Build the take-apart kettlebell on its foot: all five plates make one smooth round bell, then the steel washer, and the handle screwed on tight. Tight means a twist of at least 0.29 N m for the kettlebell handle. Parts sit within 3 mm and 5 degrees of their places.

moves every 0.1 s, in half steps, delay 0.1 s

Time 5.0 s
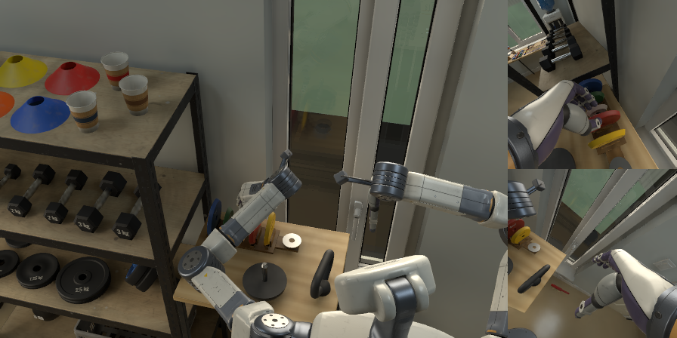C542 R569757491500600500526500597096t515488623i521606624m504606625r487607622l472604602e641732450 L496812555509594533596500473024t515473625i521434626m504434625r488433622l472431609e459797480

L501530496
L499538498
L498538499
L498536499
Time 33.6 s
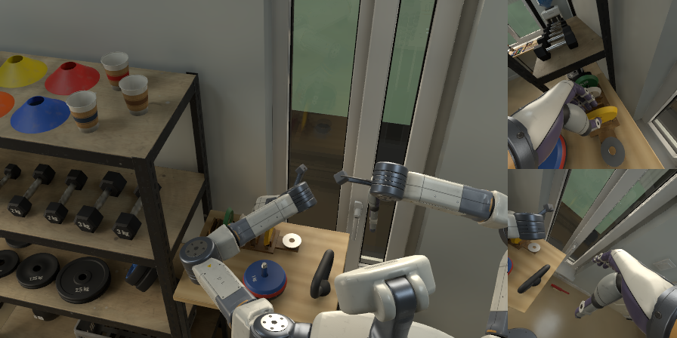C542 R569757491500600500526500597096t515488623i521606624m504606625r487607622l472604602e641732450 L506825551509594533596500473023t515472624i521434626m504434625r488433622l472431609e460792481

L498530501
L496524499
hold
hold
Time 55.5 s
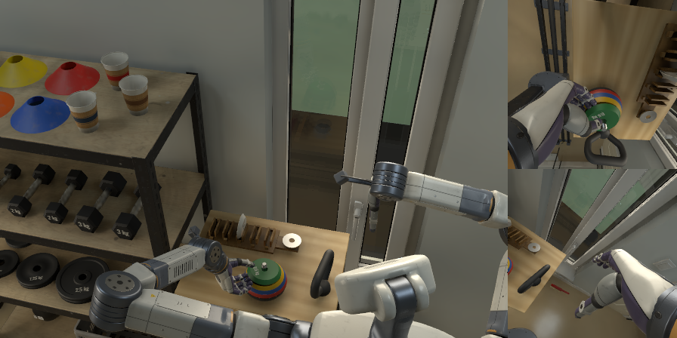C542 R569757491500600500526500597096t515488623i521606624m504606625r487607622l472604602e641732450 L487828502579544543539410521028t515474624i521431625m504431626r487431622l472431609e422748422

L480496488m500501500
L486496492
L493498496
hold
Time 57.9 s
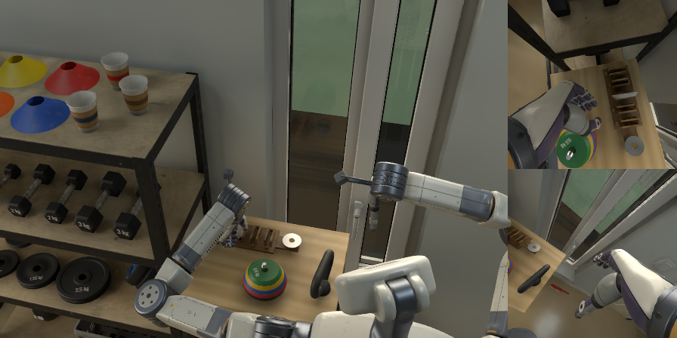C542 R569757491500600500526500597096t515488623i521606624m504606625r487607622l472604602e641732450 L482818536545584531589454494023t515472624i521434625m504434626r487434621l472432609e437798459

L510502586506516537500e554494567
L510508577508516538500e551500555
L511512567508516538500
L508516554508516538500
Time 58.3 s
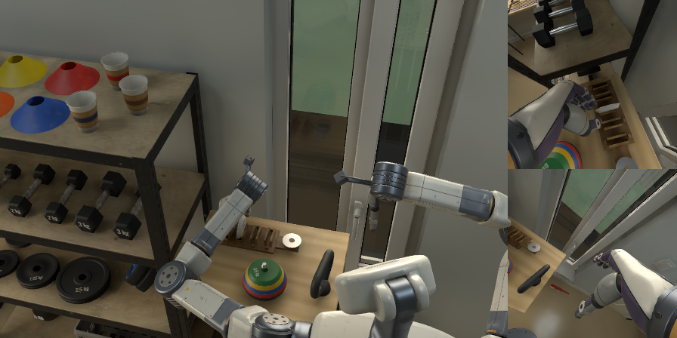C542 R569757491500600500526500597096t515488623i521606624m504606625r487607622l472604602e641732450 L484819552526591531596478482023t515472624i521434625m504434626r487434621l472432609e447797470

L508520539507516535500
L506520524506514531500
L503516511504510522500
L499510504
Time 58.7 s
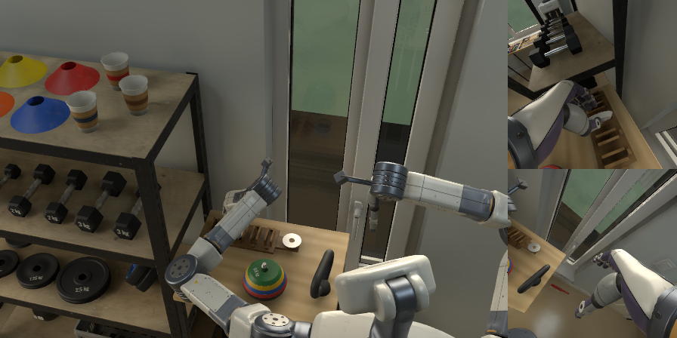C542 R569757491500600500526500597096t515488623i521606624m504606625r487607622l472604602e641732450 L484823558510594532596499473023t515472624i521434625m504434626r487434621l472432609e451798474

L500504500
hold
hold
L500516500
L500530500
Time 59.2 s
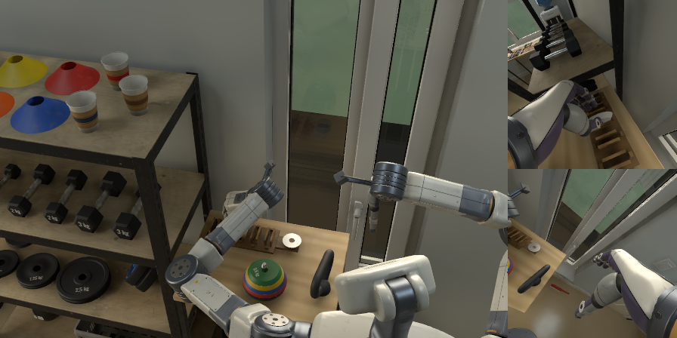C542 R569757491500600500526500597096t515488623i521606624m504606625r487607622l472604602e641732450 L484823558509594533596500472023t515472624i521434625m504434626r487434621l472432609e451798473

L498538499
L498532501
L498530501
L498528501
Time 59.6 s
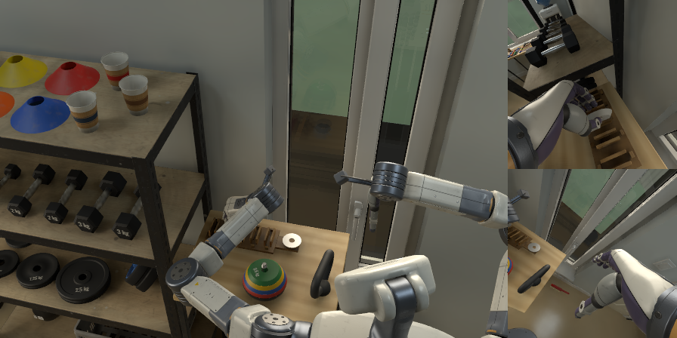C542 R569757491500600500526500597096t515488623i521606624m504606625r487607622l472604602e641732450 L484830558509594533596500473023t515472624i521434625m504434626r487434621l472432609e451801472

L498526499
L498524499
L498516499
hold
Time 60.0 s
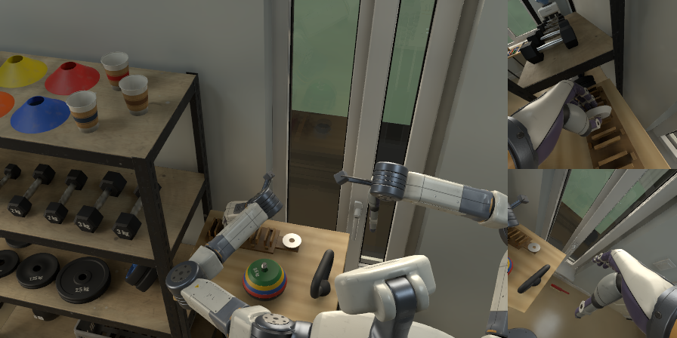C542 R569757491500600500526500597096t515488623i521606624m504606625r487607622l472604602e641732450 L483835558509594533596500473023t515472624i521434625m504434626r487434621l472432609e451802471

hold
Lt500497500i500504500m500506499r500505500l500505500
hold
Lt500497501r500505500l500505500
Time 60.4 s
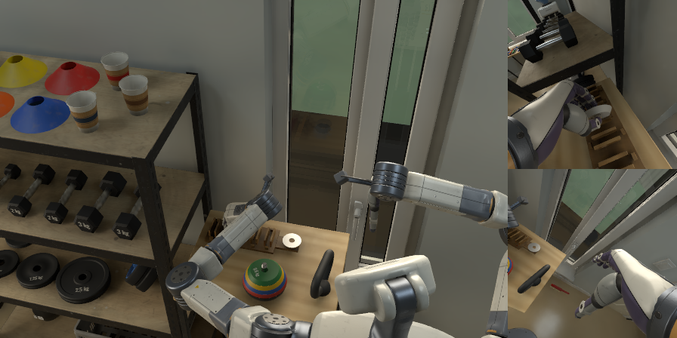C542 R569757491500600500526500597096t515488623i521606624m504606625r487607622l472604602e641732450 L483836558509594533596500473017t515470624i521437625m504438625r487437622l472435609e451802471

Lt500497500i500504500m500504500r500505500l500505500
Lt500497500i500504500m500504500r500505500l500505500
Lt500495500i500504500r500505500l500505500
Li500505500m500504500r500505500l501505500
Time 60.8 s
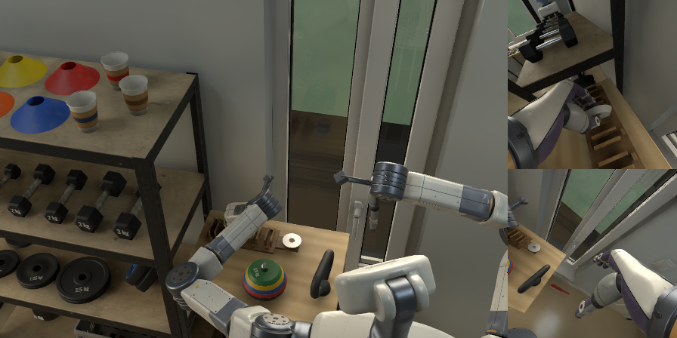C542 R569757491500600500526500597096t515488623i521606624m504606625r487607622l472604602e641732450 L483836558509594533596500473011t515468624i521441625m504442625r487442622l472440609e451802471

Lt500501500i500504500m500499500r500501500l501505500
Lt500499499i500501500m499500500r500501500
Lt502480493i500507497m500504498r501503499
L499500502t504463484i499516493m501509496r501505498
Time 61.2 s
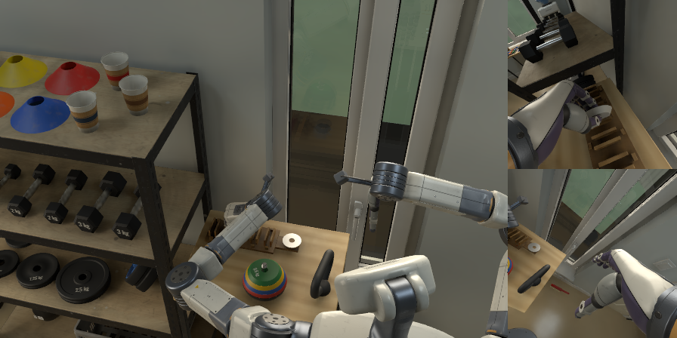C542 R569757491500600500526500597096t515488623i521606624m504606625r487607622l472604602e641732450 L483836558509594533596500472009t515467624i521444625m504443625r487443622l473446609e451802471

Lt506454474i499523488m501513494r501507497
L498498501t506457475r501508497
L498494501i499525487m500514493
L498486499m501514493
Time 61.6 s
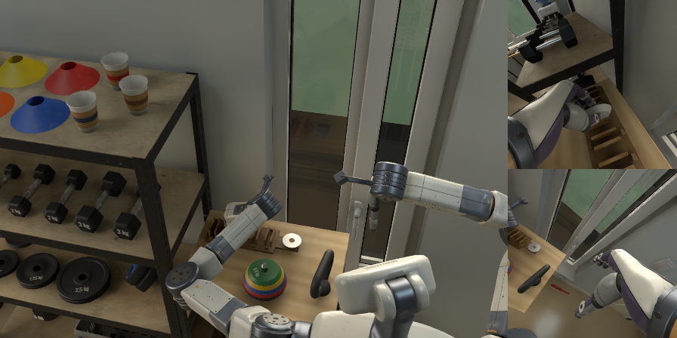C542 R569757491500600500526500597096t515488623i521606624m504606625r487607622l472604602e641732450 L483835558509594533596500472005t516463624i520443625m503443625r487444622l473446609e451802471

L500476500
L500466500e498484506
L501460498e498480508
L501454498
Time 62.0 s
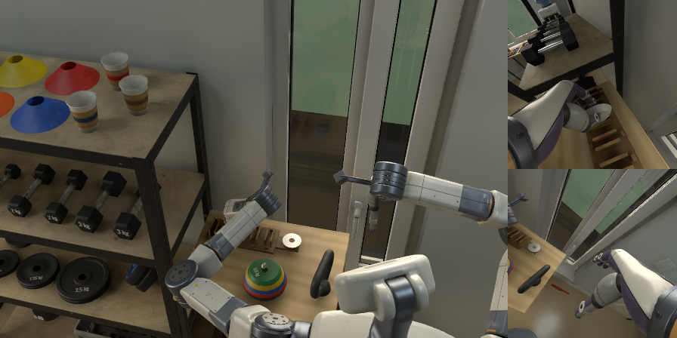C542 R569757491500600500526500597096t515488623i521606624m504606625r487607622l472604602e641732450 L483830558509594533596500472005t517463624i521442626m503444625r488445622l473446609e451800472

L501450498
L500452500
L500468500
Lt502459476i498527486
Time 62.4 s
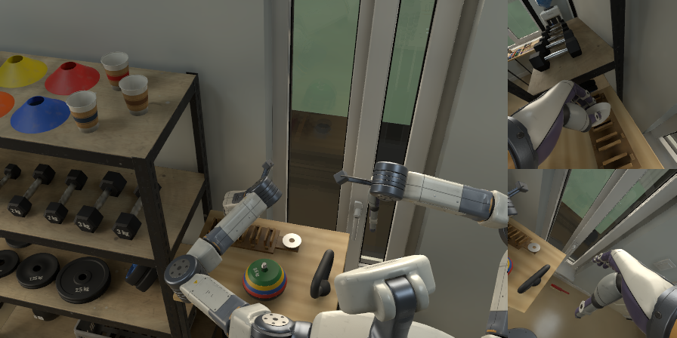C542 R569757491500600500526500597096t515488623i521606624m504606625r487607622l472604602e641732450 L483822558509594533596500473005t518463624i521442626m503444625r488447621l473446609e451798473

hold
hold
L501492496498496491500
L500486492495494482500
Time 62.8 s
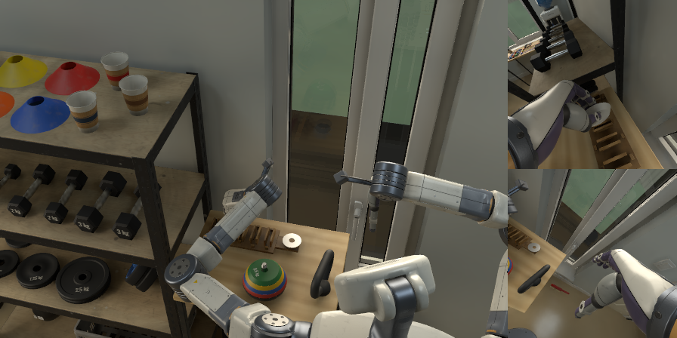C542 R569757491500600500526500597096t515488623i521606624m504606625r487607622l472604602e641732450 L483822558511594532596498473005t518463624i521442626m503444625r488447621l473446609e451797473

L499480481493490471500
L500478469491488464500
L504476454490488460500
L507478444492488461500e465494470
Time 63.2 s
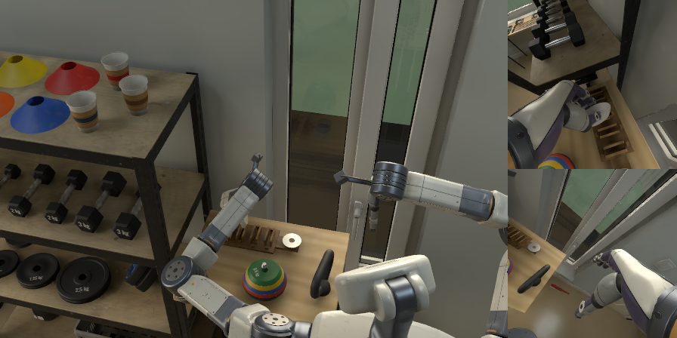C542 R569757491500600500526500597096t515488623i521606624m504606625r487607622l472604602e641732450 L484818552530591529595475481005t518463624i521442626m503444625r488447621l473446609e448797471

L510480432492488461500e453482460
L513484423492488461500t501459476e443476449
L513486414493488459500
L514490412495486459500
